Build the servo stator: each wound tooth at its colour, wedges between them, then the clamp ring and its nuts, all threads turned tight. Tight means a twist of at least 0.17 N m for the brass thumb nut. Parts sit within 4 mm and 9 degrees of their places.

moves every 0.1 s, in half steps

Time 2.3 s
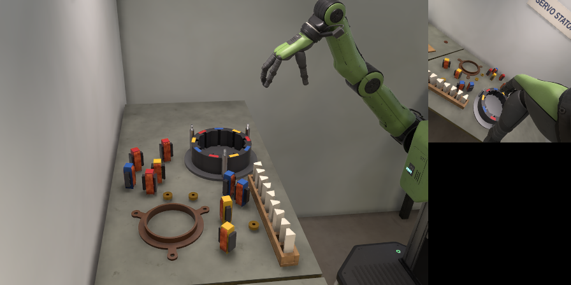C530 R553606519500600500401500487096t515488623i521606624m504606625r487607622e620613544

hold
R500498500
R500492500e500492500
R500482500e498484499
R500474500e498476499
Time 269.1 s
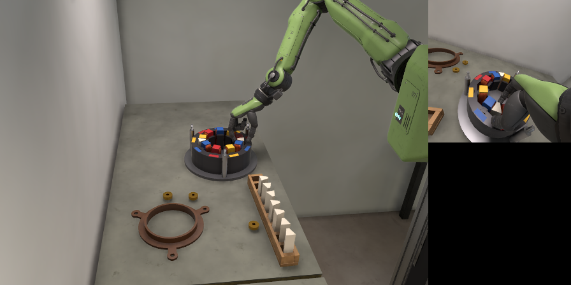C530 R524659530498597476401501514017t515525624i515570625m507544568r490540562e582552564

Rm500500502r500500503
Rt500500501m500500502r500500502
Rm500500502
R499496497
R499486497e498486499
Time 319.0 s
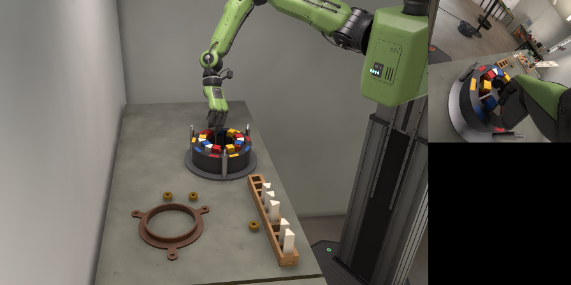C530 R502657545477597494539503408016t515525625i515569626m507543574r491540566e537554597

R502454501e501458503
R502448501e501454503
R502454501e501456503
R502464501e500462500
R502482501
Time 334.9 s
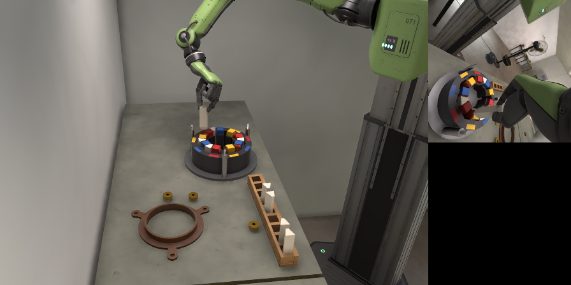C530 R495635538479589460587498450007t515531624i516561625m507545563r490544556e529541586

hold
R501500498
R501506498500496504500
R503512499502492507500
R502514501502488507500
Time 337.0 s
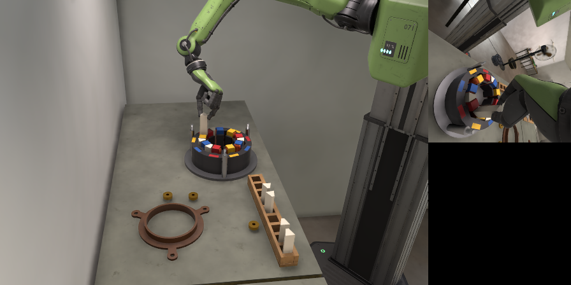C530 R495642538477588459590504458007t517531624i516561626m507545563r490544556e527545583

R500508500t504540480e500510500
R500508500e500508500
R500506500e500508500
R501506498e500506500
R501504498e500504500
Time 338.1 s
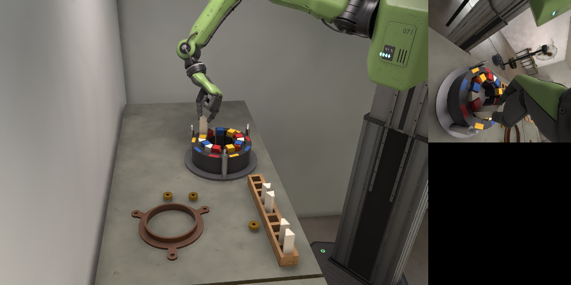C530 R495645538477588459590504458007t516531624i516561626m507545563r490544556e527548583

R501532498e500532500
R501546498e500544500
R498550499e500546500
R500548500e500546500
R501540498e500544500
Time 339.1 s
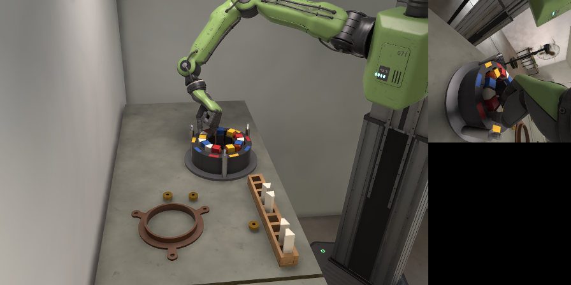C530 R495659538477588459590504458007t516531624i516561626m507545563r490544556e527562583

hold
Rt502524491i504476490
Rt500502499i500498499
Rt500499500i499501500
R500500500t500498500i499502500
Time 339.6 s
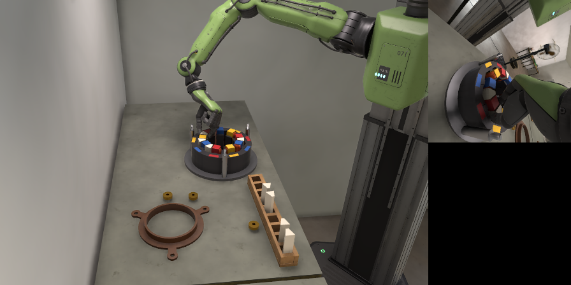C530 R495659538477588459590504458009t516529624i516563626m507545563r490544556e527562583

Rt500497500i499503500
Rt500494500i500506500m500500502r500499502
Rt499495500i499506499m500498504r500498506
Rt499498500i500504500m500499507r500497506
Ri500501500r500498507
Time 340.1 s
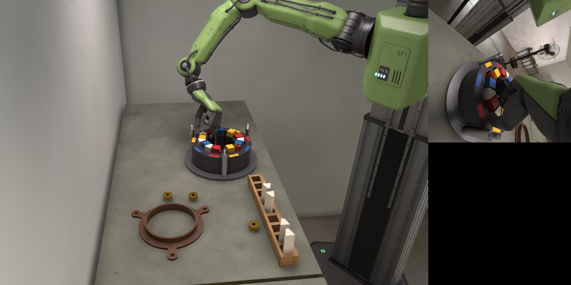C530 R495659538477588459590504458018t515524624i515570626m507543568r490541561e527562583

Rm499500506
Rt500501500m499500502r500500504
Rm500500502
Rm500500502
hold
Rm500500502
R500496500
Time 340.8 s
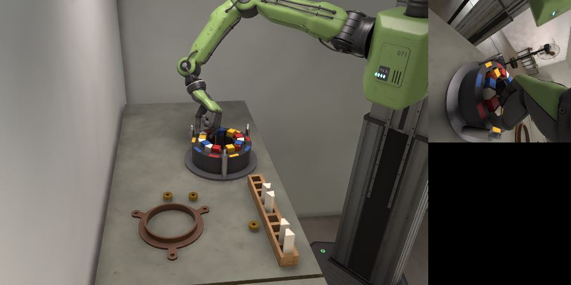C530 R495659538477588459590504458016t515525624i515569626m506543574r490541566e527562583

R500484500e500484500
R501468498e500468500
R503458499e500458500
R502462501e500462500
R502476501e500476500
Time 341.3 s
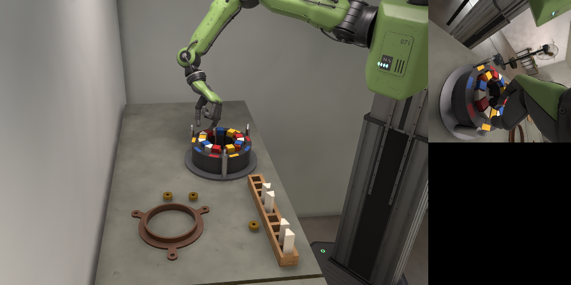C530 R495651538477588459590504458016t515525624i515569626m506543574r490541566e527554583

hold
hold
hold
hold
hold
R500500500 B500500507
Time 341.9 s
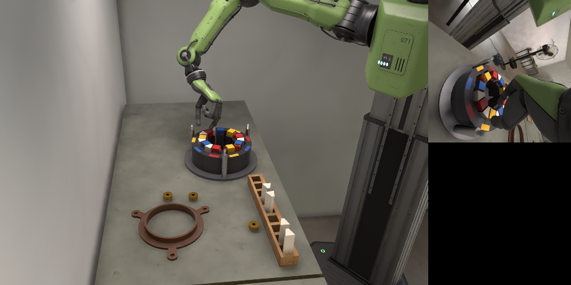C530 R495650538477588459590504458016t515525624i515569626m506543574r490541566e527553583

B500500518
R501500498 B500500533
B500500545
B500500557
R501498496 B500500565
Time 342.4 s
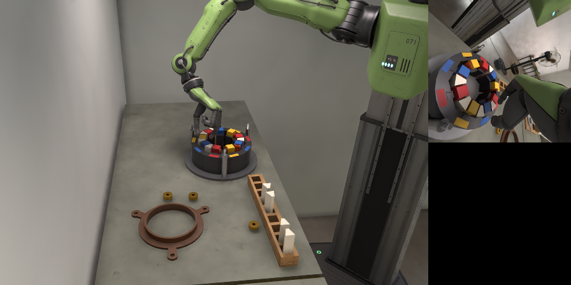C530 R495650518483588457595503470016t515525624i515569626m506543574r490541566e521553568

B500500571
B500500574
R501500498 B500500576
B500500576
B500500572
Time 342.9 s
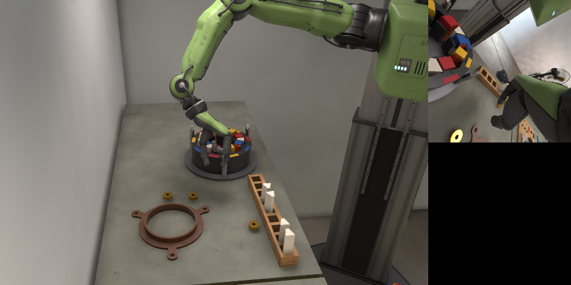C530 R504650477495588454600504497016t515525624i515569626m506543574r490541566e515553532

B500500566
B500500558
B500500549
R499500502 B500500537
B500500523
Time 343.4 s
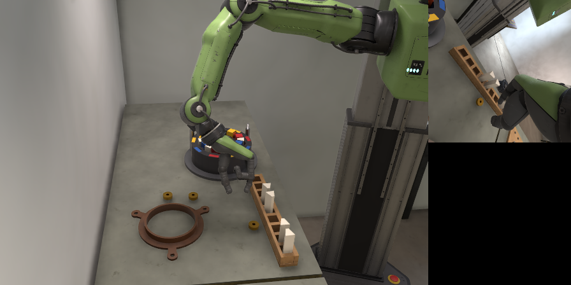C530 R516650451504589454599504516016t515525624i515569626m506543574r490541566e517553506

B500500510
R497500503
hold
hold
hold
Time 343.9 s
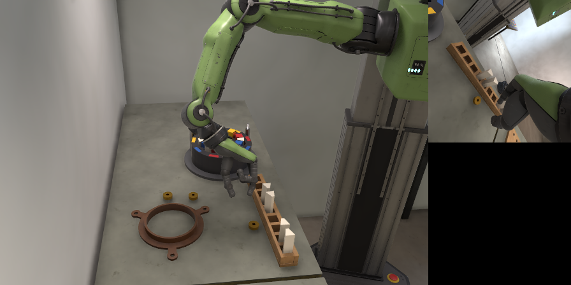C530 R518650448506588454598504519016t515525624i515569626m506543574r490541566e518553504

hold
R507496494503508499500t500501500i500499500
R511492487505518498500
R518488481510528497500
R521488478510532495500
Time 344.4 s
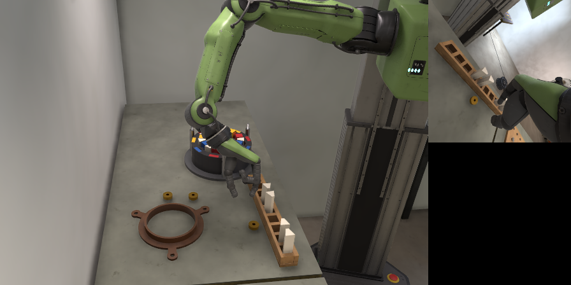C530 R519650446502590456599502510015t515525624i515569626m506543574r490541566e518552505

R522484474511534493500
R522484474511534493500
R520484473511534493500
R522484476511534493500
R521484478509534493500
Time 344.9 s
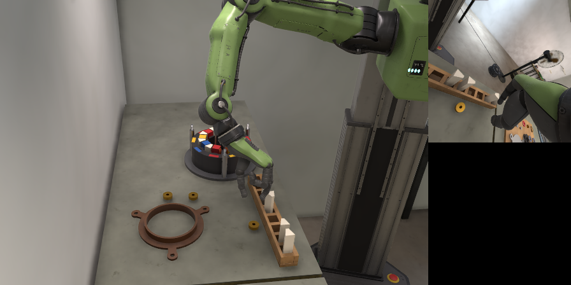C530 R525645439495594468597497475015t515526624i515569626m506543574r490541566e518549506

R522484476509534493500
R521484478510534495500
R520484475510534495500
R519486477509534493500
R519484477509534493500
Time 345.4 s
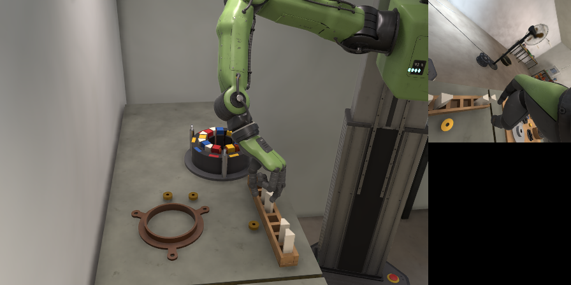C530 R531641433491597479584496446015t515526624i515569626m506543574r490541566e520544505

R521482478509534493500
R521484478507534492500
R521484478507536494500
R520484480507536494500
R520486482509534493500
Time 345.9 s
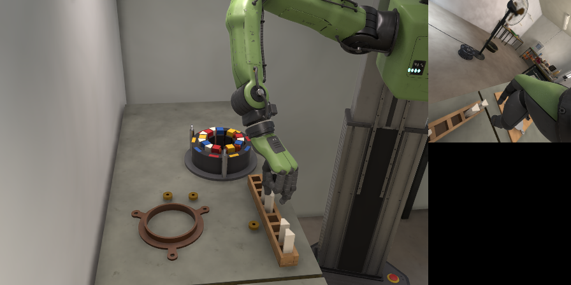C530 R535637428492599489564496423015t515526624i515569626m506543574r490541566e522538501

R520488482507534492500
R520486480507534494500
R523486479507534492500
R523488479507536492500
R522490480505534493500
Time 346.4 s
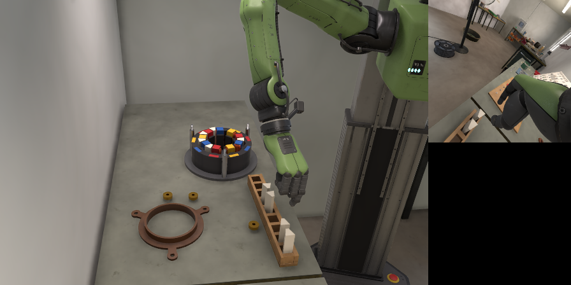C530 R542634423497600499533500406015t515526624i515569626m506543574r490541566e528531494

R516492485502526494500
R510496491501518496500
R506498496
hold
hold
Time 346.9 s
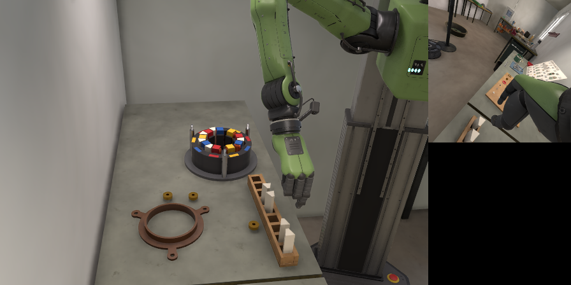C530 R544633421500600500519500402015t515526624i515569626m506543574r490541566e532528489

hold
hold
R500504500
R500516500e499518502
R500532500e499534502
R500548500e501544498
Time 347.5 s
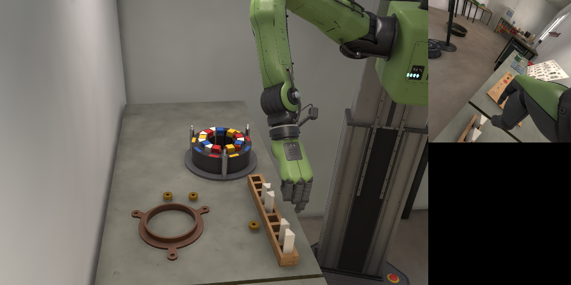C530 R544637421500600500519500402015t515526624i515569626m506543574r490541566e531532490

R501556498e502548494
R501554498e502546494
R501548496498500499500e501546498
R501542498e499544502
R501532498e497540508
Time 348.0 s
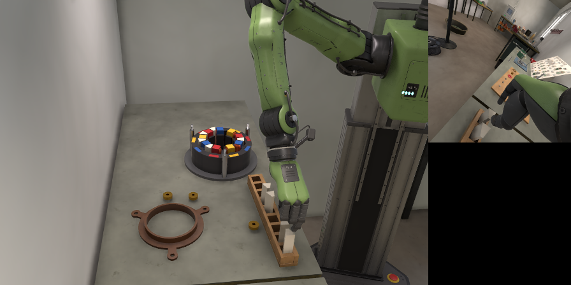C530 R544651421499600500519501402015t515526624i515569626m506543574r490541566e531545489

R501516498e498522506
hold
hold
hold
hold
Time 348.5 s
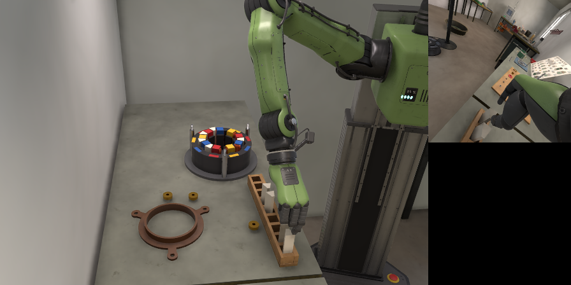C530 R544651421500600500519500402015t515526624i515569626m506543574r490541566e531547490

R499504502501502498500
R501506503501504498500
R501506503
hold
hold
hold
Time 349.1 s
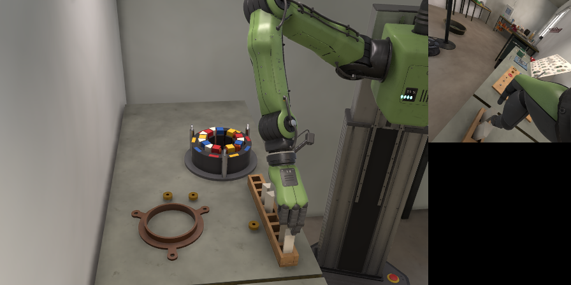C530 R544653421501600500517500402015t515526624i515569626m506543574r490541566e531548490

R500504500
R500516500e500516500
R501528498e501530498
R501532498e503532499
R501524498e501524498
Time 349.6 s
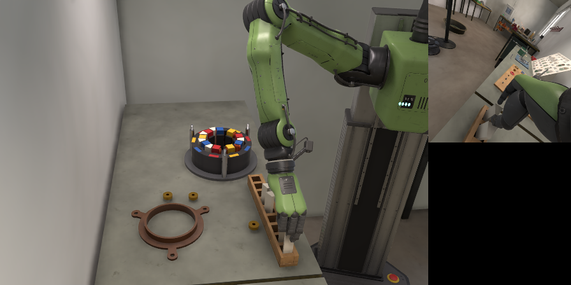C530 R544658421501600500517500402015t515526624i515569626m506543574r490541566e531553490

R500510500
hold
hold
hold
Rt500502500i500496500
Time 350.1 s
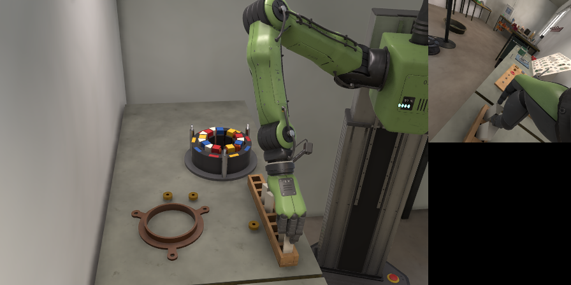C530 R544659421501600500517500402015t515526624i515569626m506543574r490541566e531554490

Rt500504500i500494500
Rt500504500i500494500
Rt499504500i500493500
Ri500495499
Rt501518494i503480492m500500498r500500498
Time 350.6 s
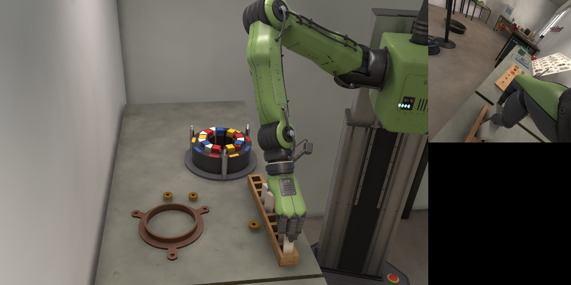C530 R544659421501600500517500402009t515528625i515562626m506543574r490541566e531554490

Rt504533486i506468484m500500497r500500497
Rt506541479i508463478m500500497
Rt506540480i508464479m500500497r500500497
Rt506540480i508463479m500500497r500500497
Rm500500497
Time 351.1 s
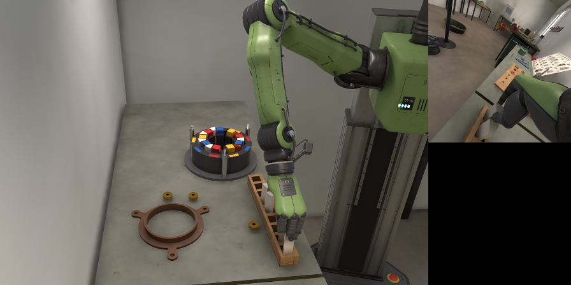C530 R544659421501600500517500402006t515531624i515561625m507544569r490541561e531554490

Rm500500497r500501497
hold
Ri508462478m500500497r500501497
R500494500
R500484500m500500497r500501497e501484498
R500472500e501472498
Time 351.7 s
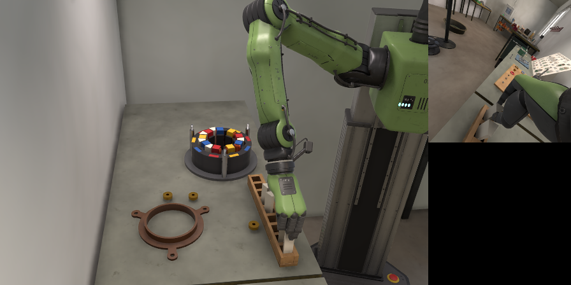C530 R544658421501600500517500402006t515531624i516561625m507544565r490542557e531553490

R502460501e500462500
R502450501m500501498e499456504
R500442500e497452508
R499444502e498454506
R499452502e499456502
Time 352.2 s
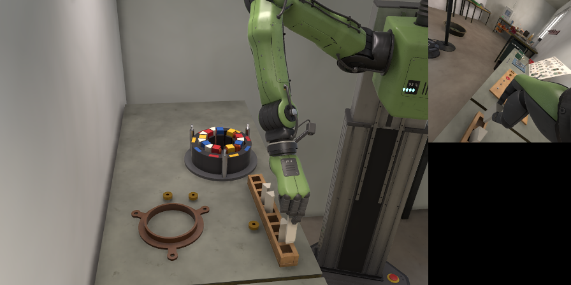C530 R544644421501600499518499402007t515531624i516561625m507545563r490543556e531541491

R501454503e500456500
R501454503e500456500
R499452502e499456502
R499450502e499456502
R499450502e499454502
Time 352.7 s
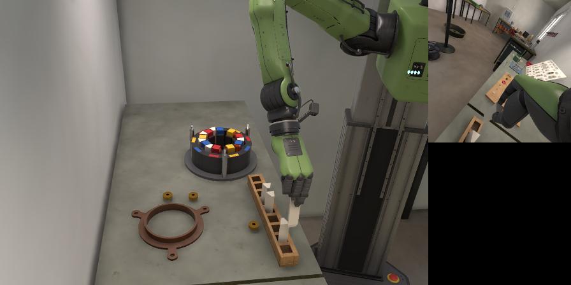C530 R544633421501600499518499402007t515531624i516561625m507545562r490543556e531528491

R499454502e500456500
R501454503e500456500
R501454503e500456500
R499458502e501458498
R499468502e500462494
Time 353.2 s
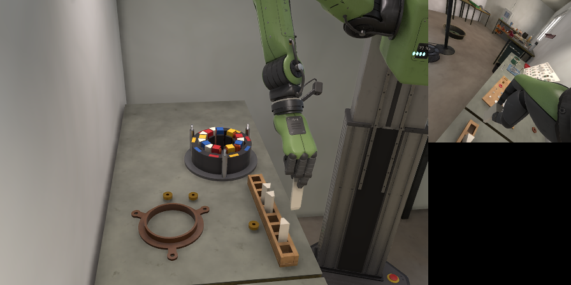C530 R544621421501600500518499402007t515531624i516561625m507545562r490543556e531516490

R499482502e501478496
hold
hold
hold
hold
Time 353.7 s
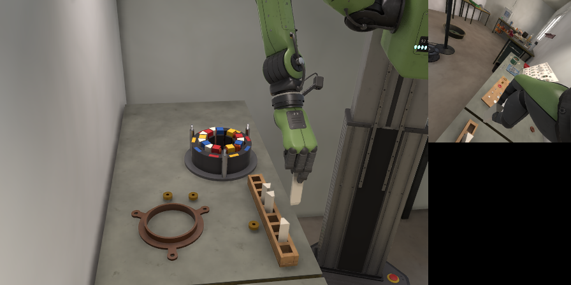C530 R544618421501600500517500402007t515531624i516561625m507545562r490543556e531513490

hold
B494500497
B481500492
B467500486
B455501480
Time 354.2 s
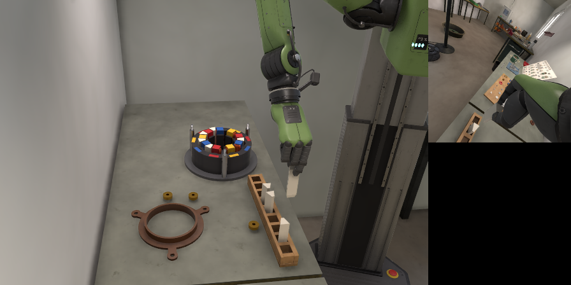C530 R543619432501600501515501401007t515531624i516561625m507545562r490543556e532513499

B446501475
B440501474
B438501474
B440502474
B447501476
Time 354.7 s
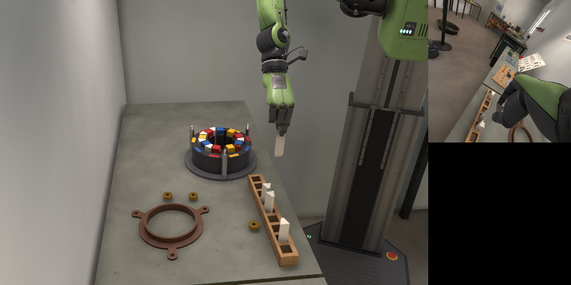C530 R543618474501600500505500400007t515531624i516561625m507545562r490543556e538513540

B456501481
B468501487
B482500492
hold
hold
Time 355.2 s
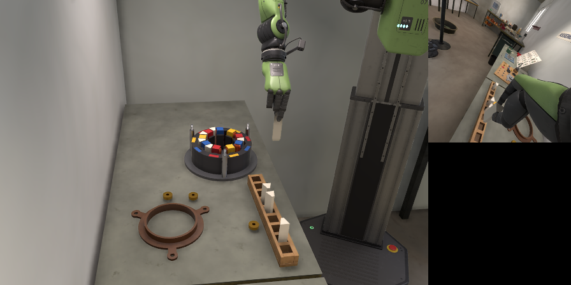C530 R544618489501600500501500400007t515531624i516561625m507545562r490543556e542513559

Rt507539480i508463479
hold
hold
hold
hold
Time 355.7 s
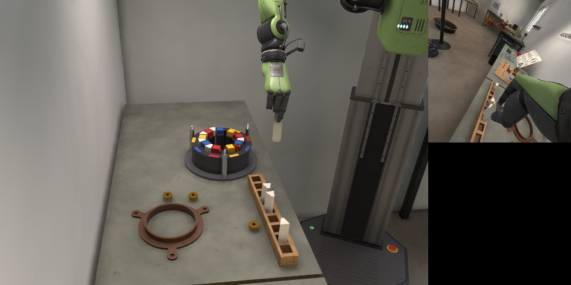C530 R544618489501600500502500400007t517531624i515561625m507545562r490543556e542513559

hold
hold
hold
R489506513500490500500
R476516523501480498500
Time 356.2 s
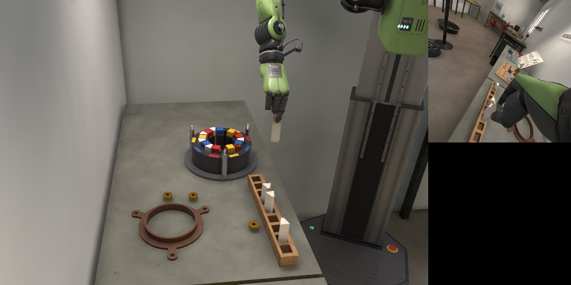C530 R542619490501600500506500400007t518531624i515561625m507545562r490543556e541514560

R462526535501472498500
R454532543499468497500
R452532548499464497500t503539480
R453532553499462497500
R456530556498464499500
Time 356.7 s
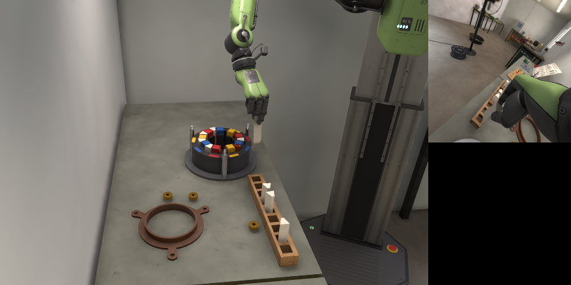C530 R530627503503600500537498407007t518531624i515561625m507545562r490543556e534527572

R455528558498464499500
R456526561498464499500
R457524563497464501500
R469518550497472501500
R481512535497482501500
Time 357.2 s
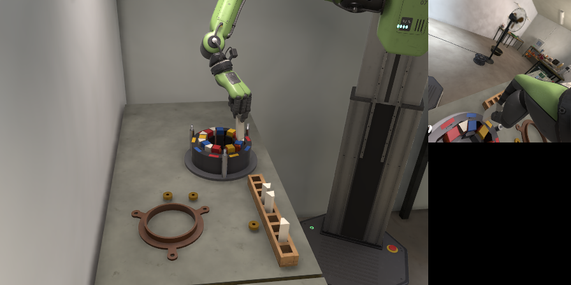C530 R520633518504600497562495422007t518531624i515561625m507545562r490543556e531536577

R492504516500492500500
R499500504t502539480i508462479
hold
hold
hold
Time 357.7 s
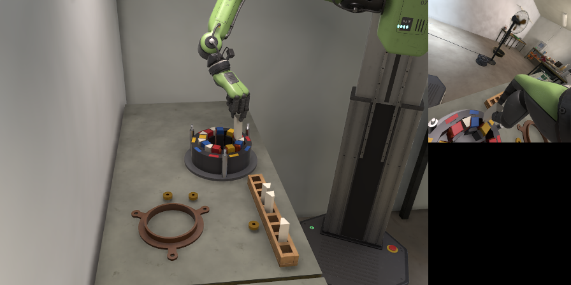C530 R519634519504600497564495423006t516531624i515561626m507545562r490543556e531537577

hold
R500496500499492502500
R500494500499484504500
R503494499499482504500
R503494499497482503500
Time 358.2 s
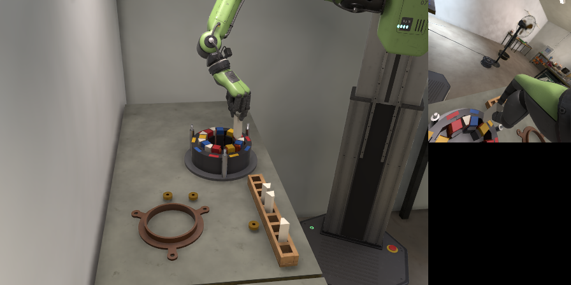C530 R519633519502600497572496431006t516531624i515561626m507545562r490543556e531536575

hold
hold
hold
hold
hold
R500504500
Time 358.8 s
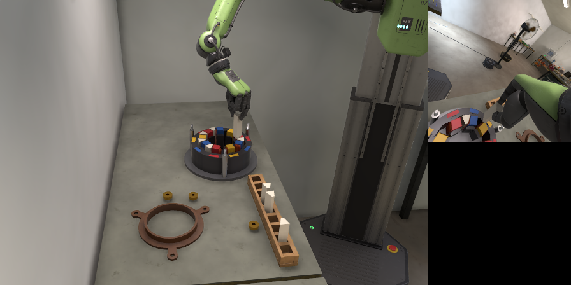C530 R519632519501600496574496433006t516531624i515561626m507545562r490543556e531536575

R500516500e501516498
R500526500e501526498
R501526498e501526498
R501516498
hold
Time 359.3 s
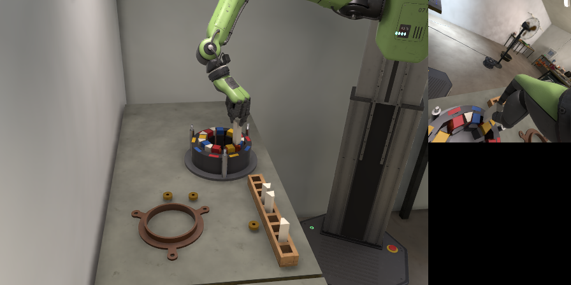C530 R519638519501600496574496433006t516531624i515561626m507545562r490543556e531541575

hold
Ri508461478
hold
hold
R499502502501504498500
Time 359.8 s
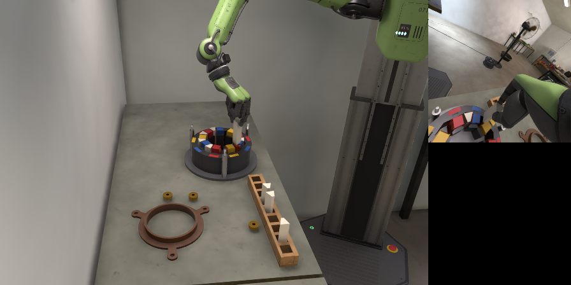C530 R519638519501600496574496433006t515532624i516561626m507545562r490543556e531541575

R499504504501510496500
hold
hold
R501500498500502500500
hold
